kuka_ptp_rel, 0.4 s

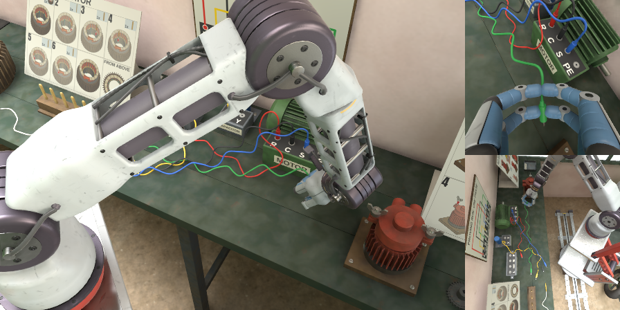R joints 8 57 103 68 39 -84, 764 69 95, 12 58 -81, 95 16 25, 0, tips 18 -7 130, 18 5 130, -18 10 129, -18 -10 129. Torso joints 545. Base. Camera 344 -444 965, 25 60 -76, 91 -41 -2

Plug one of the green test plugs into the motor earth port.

PTP_REL {A1 3.82, A2 4.30, A3 1.18, A4 19.20, A5 17.49, A6 -5.53}
SET_index({index_x 0.0, index_y -1.0, index_z -0.7})
